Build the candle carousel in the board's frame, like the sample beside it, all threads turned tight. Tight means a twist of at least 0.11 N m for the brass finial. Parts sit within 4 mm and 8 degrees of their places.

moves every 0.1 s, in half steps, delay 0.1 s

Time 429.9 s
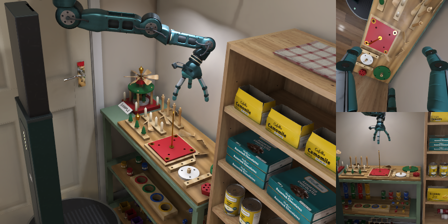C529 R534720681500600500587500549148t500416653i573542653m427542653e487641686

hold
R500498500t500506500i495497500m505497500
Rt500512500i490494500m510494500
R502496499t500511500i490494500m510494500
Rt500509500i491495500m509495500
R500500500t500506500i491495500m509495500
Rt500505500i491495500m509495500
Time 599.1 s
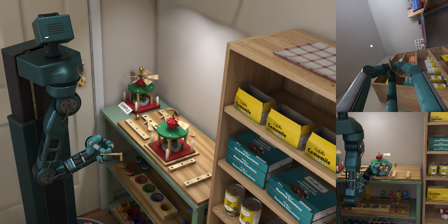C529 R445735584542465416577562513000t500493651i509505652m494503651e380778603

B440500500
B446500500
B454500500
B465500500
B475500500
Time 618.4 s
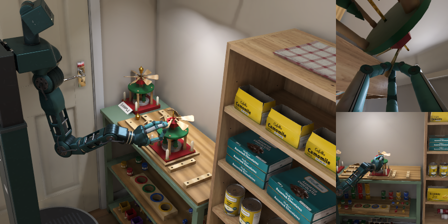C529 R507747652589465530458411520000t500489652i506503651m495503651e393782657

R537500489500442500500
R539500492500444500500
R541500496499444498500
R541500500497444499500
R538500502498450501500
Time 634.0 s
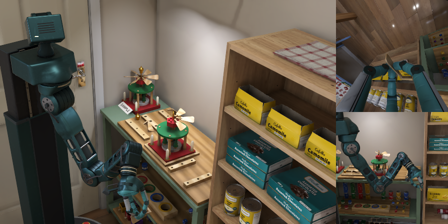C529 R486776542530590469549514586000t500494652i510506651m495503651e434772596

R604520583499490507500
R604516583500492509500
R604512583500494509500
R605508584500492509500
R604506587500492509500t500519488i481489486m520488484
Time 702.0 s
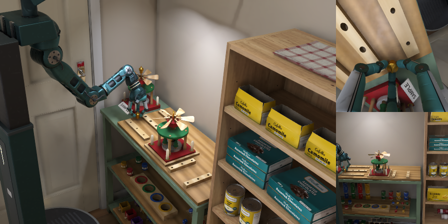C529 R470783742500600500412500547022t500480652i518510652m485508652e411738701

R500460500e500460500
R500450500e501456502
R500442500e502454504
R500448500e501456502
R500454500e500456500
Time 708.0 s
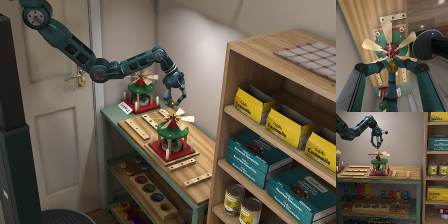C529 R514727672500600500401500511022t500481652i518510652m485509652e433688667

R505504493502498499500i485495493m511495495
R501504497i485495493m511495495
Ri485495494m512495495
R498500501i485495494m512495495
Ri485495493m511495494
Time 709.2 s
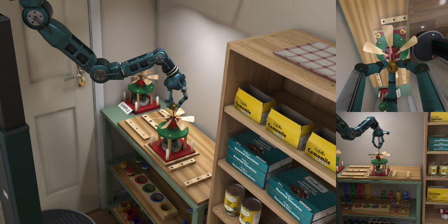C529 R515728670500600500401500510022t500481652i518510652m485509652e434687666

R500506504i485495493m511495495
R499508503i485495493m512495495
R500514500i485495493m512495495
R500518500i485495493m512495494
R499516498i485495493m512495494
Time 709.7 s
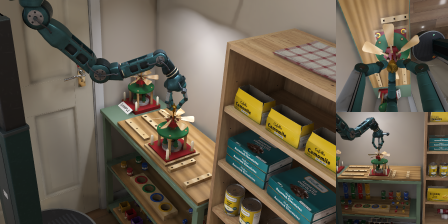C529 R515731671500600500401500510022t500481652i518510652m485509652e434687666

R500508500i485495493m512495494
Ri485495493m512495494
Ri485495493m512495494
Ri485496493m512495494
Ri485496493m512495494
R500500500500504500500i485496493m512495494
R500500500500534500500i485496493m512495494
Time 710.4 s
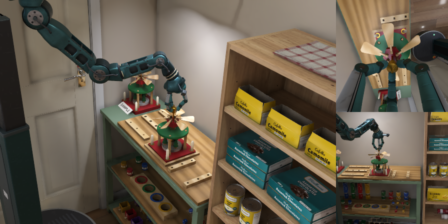C529 R515733671500600500401500510021t500481652i518510652m485508652e433688666

R502502499500570500500i485496493m512495494
R502502499498590501500i485496493m512495494
R502500499498594501500i485496493m512495494
R502500499500594500500i485496493m512495494
R502502499499594498500i485496493m512495494
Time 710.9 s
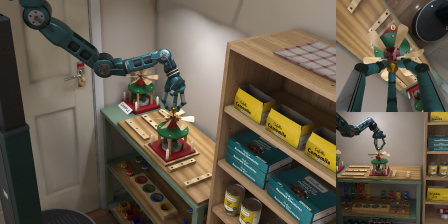C529 R515733671500600500428500569021t500481652i518510652m485508652e437683671

R502500499499586498500i485496493m512495494
R502500499500576500500i485496493m512495494
R502500499501562502500i485496493m512495494
R500500500500536500500i485496493m512496494
Ri484496493m512496494
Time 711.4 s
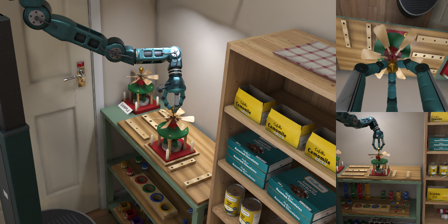C529 R516733670500600500487500599021t500481652i518511652m485508652e449666675

R500500500500502500500i484496493m512496494
Ri484496493m512496494
Ri484496493m512496494
Rt500507497i490497496m508497497
Rt500502499i497499499m502499499
Rt500499500i501500500m499500500
Rt500499500i501501500m499501500
R500502500t500498500i501501500m498501500
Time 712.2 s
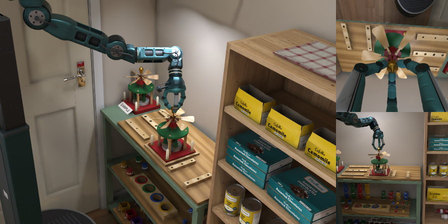C529 R516733670500600500489500599024t500479652i520511652m484509652e450663675

Rt500498500i501501500
hold
hold
R500500500501492502500t500499500m497502500
R500500500505466502500t500499500m496502500
R499498498511442503500t500499500
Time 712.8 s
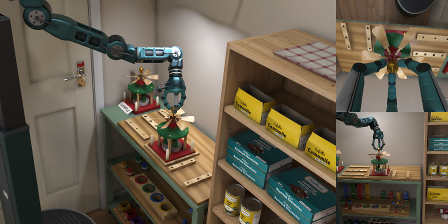C529 R516733670500600500487500599029t500477652i521512652m482510652e450664675

R496498497515426506500t500499500
R499498498515416508500
R501500497515410510500
R504498498511408512500
R504498500509408513500t500501500i498499500m502499500
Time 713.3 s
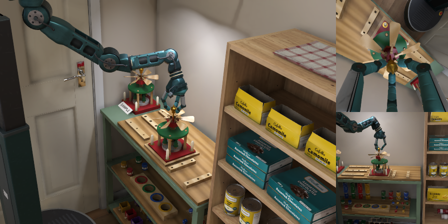C529 R515733670490599509430487570032t500476652i521512652m479512652e443676669

R503498501509410516500t500505499i494496498m506496498
R502500499504432512500t500504500i496498500m504498500
R502498499503466505500t500504501i500500501m503498501
Rt500499500i499500500m500500501
Rt500502498i494497497m505497497
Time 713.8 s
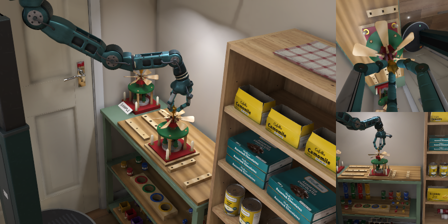C529 R516732670475597503404475513026t500479652i519511653m482510652e447670666

Rt500504498i491495496m507496496
Rt500503499i495497498m504497498
Rt500503499i494497498m505497498
Ri494496497m506497497
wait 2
R499500498500546500500
R498500496500594500500
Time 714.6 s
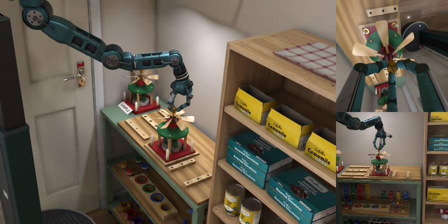C529 R516732670475597504404475513024t500480652i518510652m483510652e447670666

R498500496498616501500
R496500497498616501500t500504498i493496497m506496497
R496500497500616500500t500505498i492496496m508495496
R496500497500616500500t500506498i491495496m509495496
R496498500500616500500
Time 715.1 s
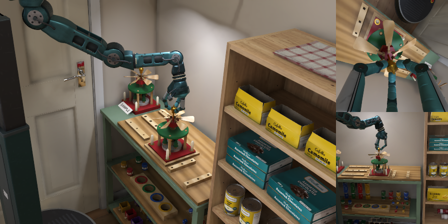C529 R515732670488597522455475586023t500480651i517510652m483510652e448668666

R496498500498616501500
R496500502500616500500
R496500502500616500500
R496498502500616500500
R497498504500616500500
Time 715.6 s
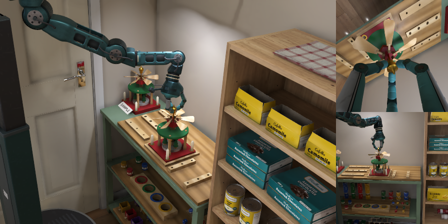C529 R515732670514597521552475582023t500480651i517510652m483510652e451664667

R497498504500616500500
R499500503502616499500
R499500503502616499500
R502498504500616500500
R502500504500616500500
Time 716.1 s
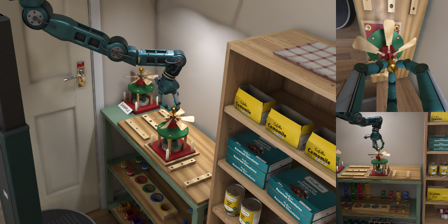C529 R515732670525597499597475497023t500480651i517510652m483510652e452661666

R504500503502618499500
R504498503502618499500
R503498501500616500500
R504500500500616500500
R504500500500616500500
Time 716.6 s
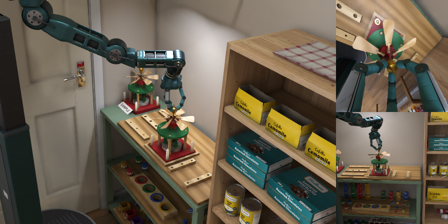C529 R515732670511597477545475415023t500480652i517510652m483510652e451664665

R504498500499616498500
R504500498499616498500
R504500498499616498500
R503498496500616500500
R503498496500616500500
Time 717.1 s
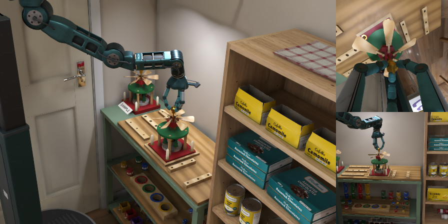C529 R515732671486597478449474418023t500480652i517510652m483510652e448669665

R503500496499608498500
R501498497499570498500
R500498500499528498500
Rt500505498i492497497m507496497
Rt500503498i494498497m505497497
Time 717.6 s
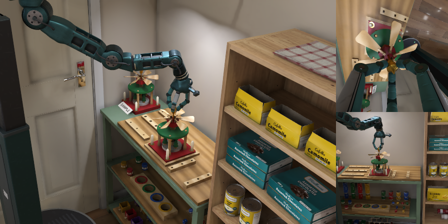C529 R516732670476597493407475474023t500480652i517510652m483510652e447671665

Rt500503499i495498498m504498498
Rt500501499i498499499m501499499
Rt500499500i501500500m500500501
Rt500499500m499500500
Rt500498500i501501500m499501500
hold
R498500501500492500500i501501500
R496500502501454502500m499501500
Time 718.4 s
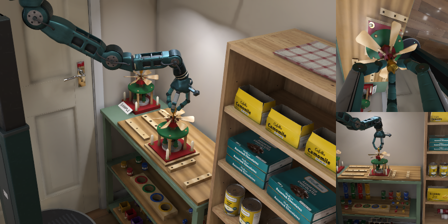C529 R516732670476597493407475473028t500478652i519511652m481511652e447671665

R496502502501412502500t500499501i501501500m498501500
R498500501500390500500t500498501i501501500
R496500502500384500500
R496500502500384500500
R496500502500384500500
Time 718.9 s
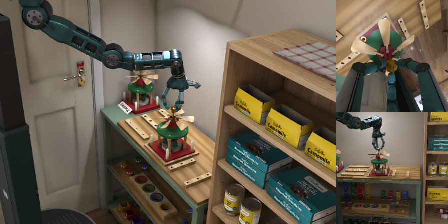C529 R515732670489597477457474413032t500476652i521512652m479512652e448669665

R497500499500382500500
R497500499501384502500
R496498497501384502500
R496498497501384502500
R496500497500384500500
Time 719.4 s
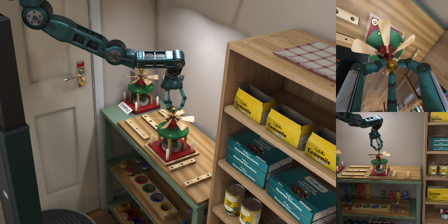C529 R515732670514597479554475420032t500476652i521512652m479512652e451665665

R499498498500384500500
R499500498500382500500
R499500498501384502500
R499500498501384502500
R501498497500384500500
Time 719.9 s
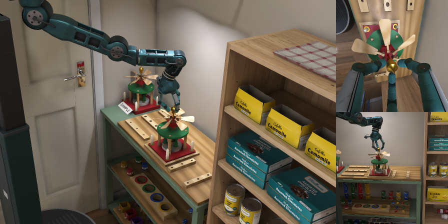C529 R515732670525597502597475506032t500476652i521512652m479512652e453661665

R501500497499382498500
R502502499498384501500
R502500499498384501500
R504498500500384500500
R503502501500384500500
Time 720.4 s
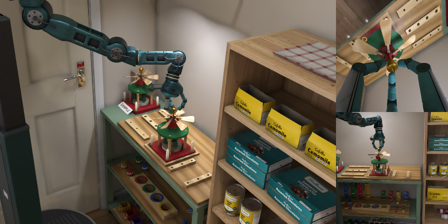C529 R515732670511597523542475587032t500476652i521512652m479512652e452662667

R503500501500384500500
R503500501500384500500
R504500503500384500500
R502500504499384498500
R502500504499384498500
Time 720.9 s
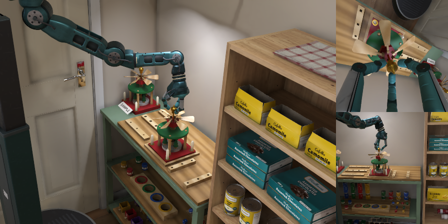C529 R516732670485597521446474580032t500476652i521512652m479512652e449667667

R501500502500386500500t500504499i496498499m504497499
R501498502500394500500t500502500i498499500m502499500
R500500500500430500500t500505500i496498500m504498500
Ri497498501m503498501
R500500500502496499500t500502500i496498500m504498500
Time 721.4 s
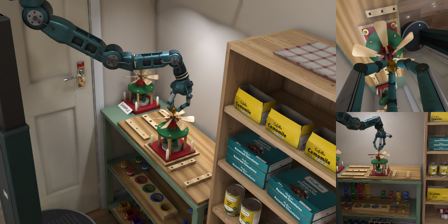C529 R516732670475597503404475514026t500479652i519511652m482511652e447670666

Rt500502499i497499499m503498499
R499502498500500500500t500505497i493496496m507496496
Rt500509496i489494494m511494494
R500500500
R500500500500508500500
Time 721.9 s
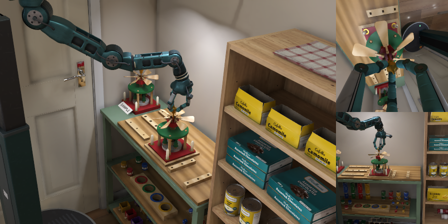C529 R516732670475597503404475514023t500480652i517510652m483510652e447671666

R499500498500546500500
R498500496500590500500t500507497
R496500497500612500500
R496500497500616500500
R496500497500616500500
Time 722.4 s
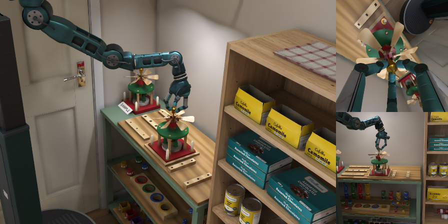C529 R515732670482597518431475568023t500480652i517510652m483510652e447670666

R496500500500616500500
R496500500500616500500
R496500502501616502500
R496500502501616502500
R496500502500616500500
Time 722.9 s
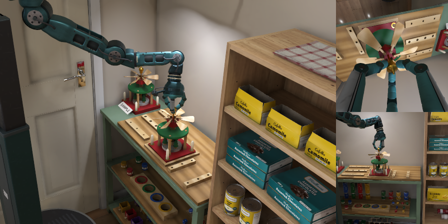C529 R515732670506597525524475594023t500480652i517510652m483510652e450666667

R497500504500616500500
R499500503500616500500
R499500503501616502500
R499500503500616500500
R502500504500616500500
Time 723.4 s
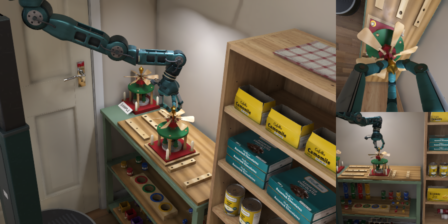C529 R515733670524597507593475526023t500480652i517510652m483510652e453661666

R502500504500616500500
R502500504502616499500
R503500501502616499500
R503500501500616500500
R504500500500618500500
